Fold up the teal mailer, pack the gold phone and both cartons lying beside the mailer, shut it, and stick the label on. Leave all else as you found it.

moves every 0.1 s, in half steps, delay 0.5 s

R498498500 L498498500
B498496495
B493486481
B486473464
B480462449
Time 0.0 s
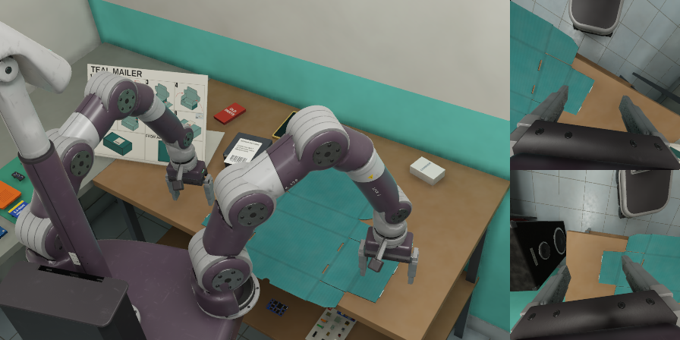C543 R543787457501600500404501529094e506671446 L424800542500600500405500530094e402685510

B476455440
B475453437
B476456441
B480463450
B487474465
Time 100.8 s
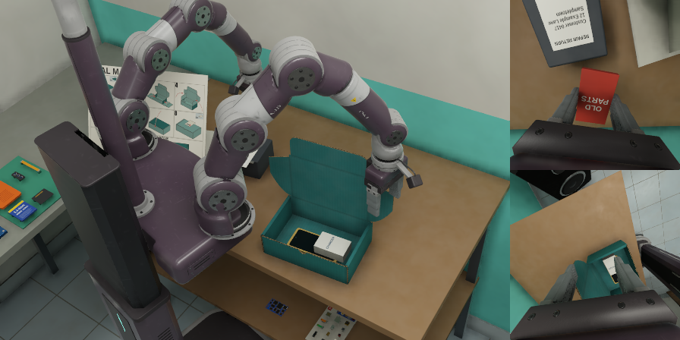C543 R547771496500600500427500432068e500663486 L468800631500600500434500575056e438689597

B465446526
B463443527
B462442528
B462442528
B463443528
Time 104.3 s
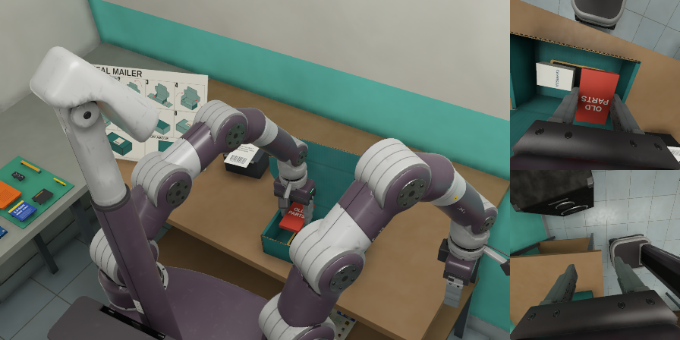C543 R574771434500600500450500413068e531663411 L494802520500600500413500549056e460694487

L496562499502502498500
L496532497
L498510498
L498500500500500500515
hold
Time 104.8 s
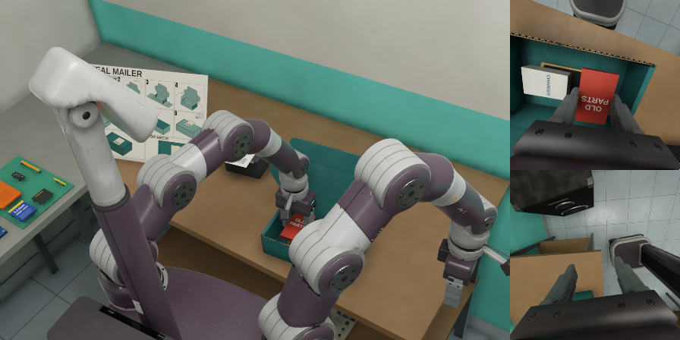C543 R574771434500600500450500413068e531663411 L494815520499600499413500550056e463705490

hold
hold
R493500505500502500497 L496494497
R479518532500518500500 L496474497
R462538564500536500500 L498452500
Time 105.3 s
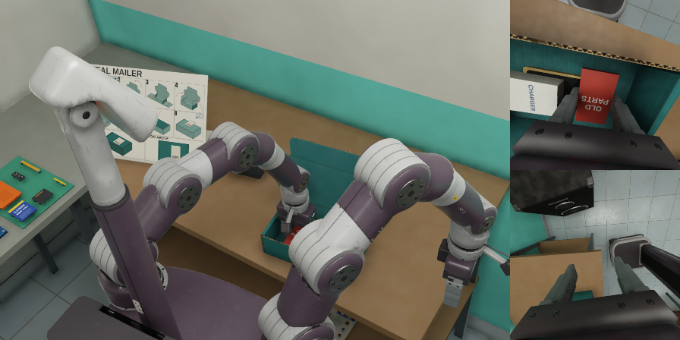C543 R574771434500600500450500413068e531663411 L494824520500600500414500551070e464712491

R454548580500544500500 L498444502
R452548582500544498497 L498440502500502498500
R452548582500544498500 L496424501503506496500
R452548582502544500500 L486410499508510493497
R454546582502544498500 L458426505517522487500
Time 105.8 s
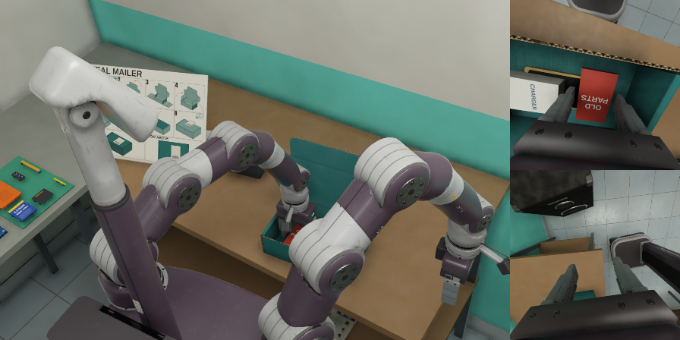C543 R572773437500600500445500416065e531664413 L494822520500600500414500551071e464710490

R455544576505544497500 L428454513526530483497
R460528553521538488500 L408474520532532484500
R470510526535532479497 L408486518533528489500
R482498506528518481500e486486491 L443492507522516492500e459488491
R494496499512506492500e496494499 L480496500e480506490
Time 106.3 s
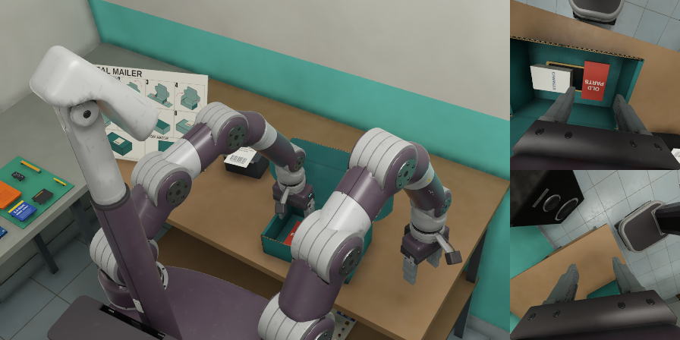C543 R559788462500600499414499449062e530676434 L492801520505600506417501556068e456688485

Le483514484
Le484516478
hold
hold
hold
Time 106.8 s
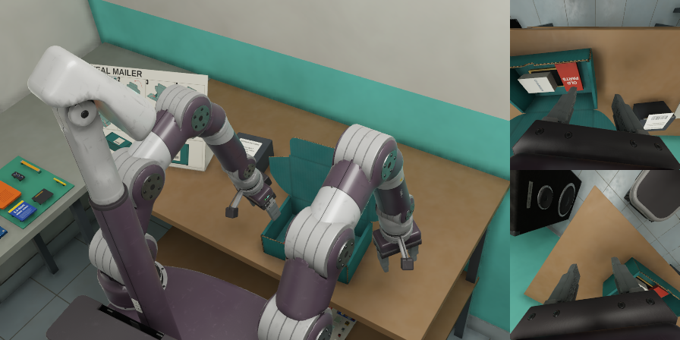C543 R551793471512598516404516475059e525675436 L474796523520595526432494573065e444680483

hold
hold
Re510496512 Le459546444
hold
R496500497
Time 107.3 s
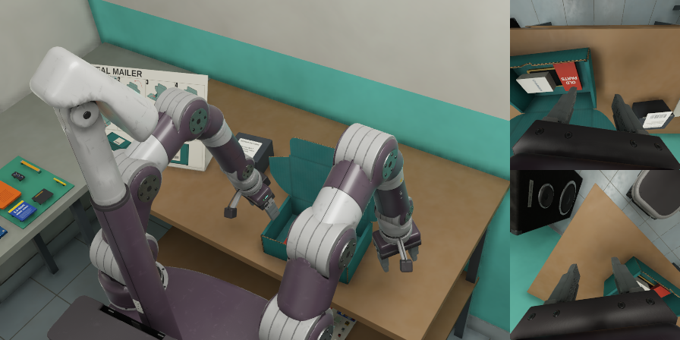C543 R552794472513598517404516476059e525675436 L474796524519595526432494573065e443681483

hold
hold
hold
R495500503507504497500 L487498501506504499495
R494500501516510491500 L466494505515510499500
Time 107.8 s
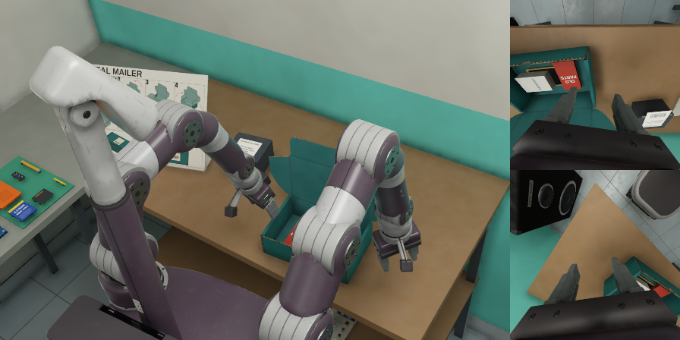C543 R552794472512598516404516476059e526674438 L474796525519595526431494573065e438686477

R487498501525514489500e496496499 L449492508521512498500e462502478
R485498505529514488500e496500507 L445494507523512499500e452512465
R484500507526512491500e499504512 L451494508521510498500e454522458
R491500504520510494500e500504508 L464496507516510499500e460526457
R493500503518508494500e503510513 L472496504516508501500e476512477
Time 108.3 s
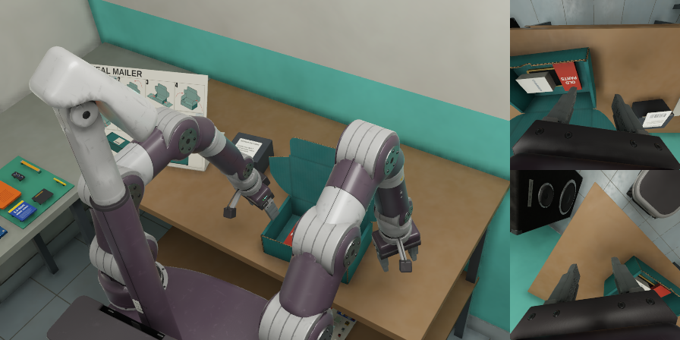C543 R552794472513597518404517477059e526674438 L473796524520594528433493573060e437686475

R493500503518508494500e502506509 L466496507516506503500e485498493
R491500502519508496500 L461494510517504506500
R491500502519508496500 L460496508518504504500
R494496507515500497500e499510506 L474492509514510501500e489494506
R503490517510486500500e500506498 L495488515504520499500e497484532
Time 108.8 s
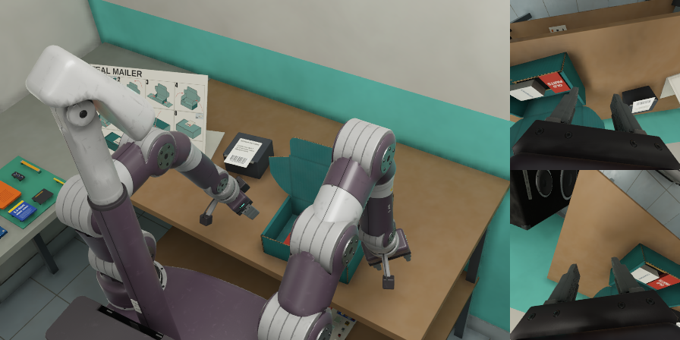C543 R549794473525590537405529494059e525675439 L461795526525587542441479578060e426689467

R510484522505474503500 L510484522499528496500
R514482523503468505500 L515482524497532495500
R515480526505464507500 L517480524497536493500
R519472537507454508500 L524474534498548491500
R524466544507444508500 L529470539498558491500
